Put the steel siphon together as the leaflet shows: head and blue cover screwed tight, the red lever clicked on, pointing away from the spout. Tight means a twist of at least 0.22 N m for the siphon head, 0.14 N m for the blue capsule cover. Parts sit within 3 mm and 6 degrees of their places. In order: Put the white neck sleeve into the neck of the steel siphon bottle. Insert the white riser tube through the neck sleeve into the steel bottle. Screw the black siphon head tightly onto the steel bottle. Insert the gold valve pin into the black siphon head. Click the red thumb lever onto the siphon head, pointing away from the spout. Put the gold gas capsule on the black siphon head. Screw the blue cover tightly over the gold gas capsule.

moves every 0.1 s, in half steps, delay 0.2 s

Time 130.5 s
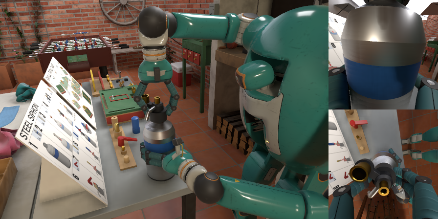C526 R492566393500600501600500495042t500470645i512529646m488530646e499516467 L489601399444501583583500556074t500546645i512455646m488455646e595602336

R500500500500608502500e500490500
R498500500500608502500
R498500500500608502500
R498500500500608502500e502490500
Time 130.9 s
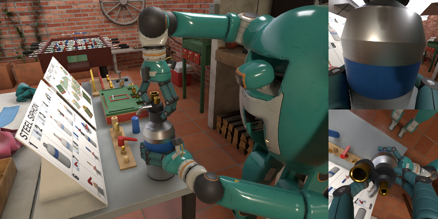C526 R492566393501600500565500424042t500470645i512529646m488530646e499514467 L489601399444501583583500556073t500546645i512455646m488455646e595602336

R498500500500608502500
R498500500500608500500
R498500500500608500500e500490500
R498500500500608502500
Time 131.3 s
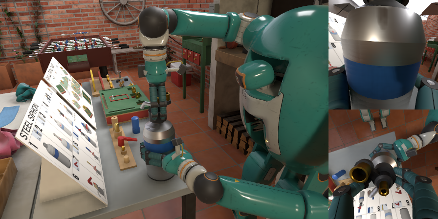C526 R492566393500600500490500401042t500470645i512529646m488530646e499513467 L488601399444501583583499556073t500546645i512455646m488455646e595602336

R498500500500608502500
R498500500500608500500e502488502
R498500502498608500500
R498500502500608502500
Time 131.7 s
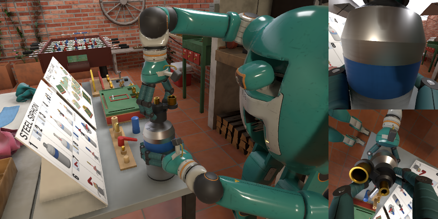C526 R493566393500600500421500439042t500470645i512529646m488529646e499511467 L488601399444501583583500556073t500546645i512455646m488455646e594602336

R498500500500610500500
R498500500500608500500e504486500
R498500502500580502500
R498500502500536500500
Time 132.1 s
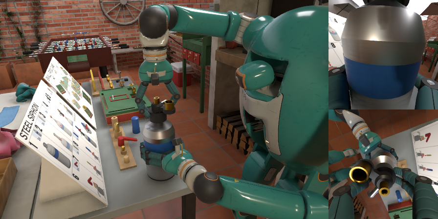C526 R492566393501600500401501515042t500470645i512529646m488529646e500508467 L488601399444501583583500556074t500546645i512455646m488455646e594602336

hold
hold
R498500502500518502500
R498500502500536502500
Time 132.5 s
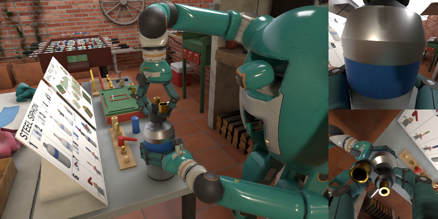C526 R492566393501600500409501540042t500470645i512529646m488529646e500508467 L488601399444501583583500556074t500546645i512455646m488455646e594602336

R498500502500536500500
R498500502500526500500
R498500502500522500500
R500500502502520500500
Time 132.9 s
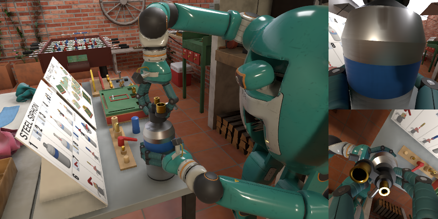C526 R492566393500600500419501559042t500470645i512529646m488529646e500508468 L488601399444501583583500556073t500546645i512455646m488455646e594602336

R498500502502522500500
R498500500500520500500
R500500502500516500500
R500500502500512500500
